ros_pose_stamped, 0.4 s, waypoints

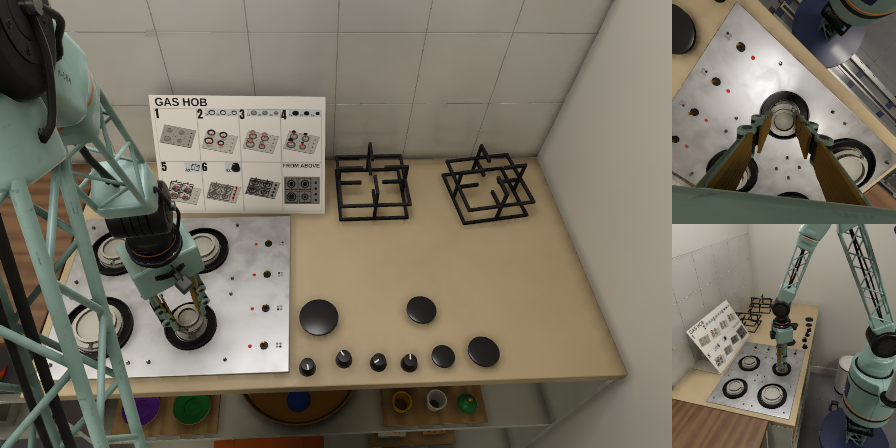R 526 71 67, 0 0 -100, -56 83 0, 47. Camera 30 -201 1005, 61 -4 -79, -3 -100 3
pose: {position: {x: 0.5265, y: 0.0712, z: 0.0674}, orientation: {x: -0.295, y: 0.956, z: 0.000, w: 0.001}}
gripper: {position: 0.0473}

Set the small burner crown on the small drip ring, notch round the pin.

pose: {position: {x: 0.5264, y: 0.0717, z: 0.0589}, orientation: {x: -0.295, y: 0.956, z: -0.001, w: 0.000}}
gripper: {position: 0.0425}
